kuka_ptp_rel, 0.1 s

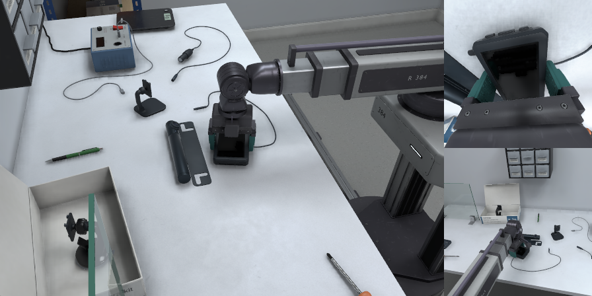R joints 5 55 55 -1 -90 102, 558 -50 19, 0 -1 -100, -96 29 0, 86. Torso joints 482. Camera 768 732 709, -17 -73 -66, -97 23 0

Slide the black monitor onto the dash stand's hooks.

GRIP(76.0)
